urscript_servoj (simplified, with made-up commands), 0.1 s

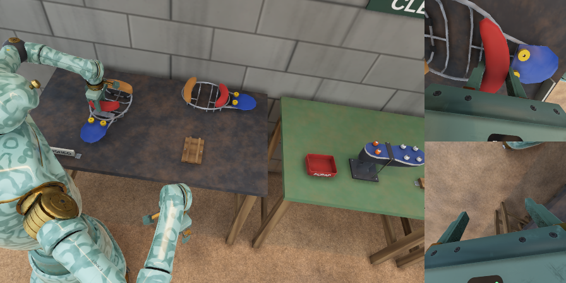R joints 50 84 -44 128 124 -113 79, 339 -378 206, 0 1 -100, -1 100 1, 110. L joints 73 63 -80 114 108 -102 -147, 411 301 120, -1 0 -100, -76 -65 1, 39. Torso joints 365. Base. Camera 112 -686 1218, 43 40 -81, 78 -62 11
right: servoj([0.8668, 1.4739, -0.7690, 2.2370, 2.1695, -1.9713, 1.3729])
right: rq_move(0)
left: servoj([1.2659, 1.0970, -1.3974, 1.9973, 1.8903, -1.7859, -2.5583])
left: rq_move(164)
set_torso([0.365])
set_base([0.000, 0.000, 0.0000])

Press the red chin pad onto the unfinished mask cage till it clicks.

left: servoj([1.2120, 1.0899, -1.3991, 1.9727, 1.8256, -1.7331, -2.6075])
left: rq_move(187)
